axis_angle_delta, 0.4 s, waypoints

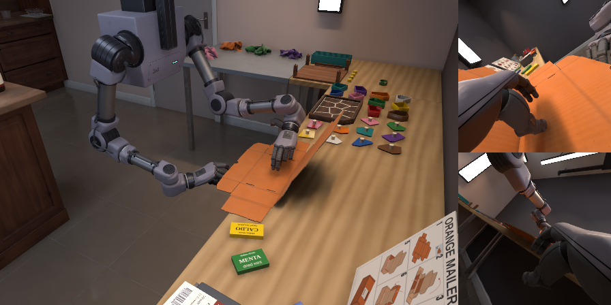R 367 -53 768, 58 59 -56, 39 40 83, 47, tips 15 16 125, 23 78 126, 5 78 125, -11 40 66, -27 37 60. L 561 10 848, 3 -34 -94, -9 94 -34, 46, tips 15 -16 124, 23 -78 125, 5 -78 125, -11 -40 66, -27 -38 59. Base. Camera 900 -1032 1551, -40 76 -51, 89 46 0

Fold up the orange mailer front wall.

right position: 0.8 0.0 0.1; rotation: -0.81 0.20 -0.55 0.1; gripper: 4.7; thumb: 0.0 0.0 0.0; index: 0.0 -0.1 0.0; middle: 0.0 0.1 0.0; ring: 0.0 0.0 0.0; little: 0.0 0.0 -0.1
left position: -0.1 0.0 -0.7; rotation: 0.19 -0.95 0.25 0.1; gripper: 4.8; thumb: 0.0 0.2 0.0; index: 0.0 0.0 0.0; middle: 0.0 0.0 0.0; ring: 0.0 0.0 -0.1; little: 0.0 0.0 0.1
base: 0.0 0.0 0.0
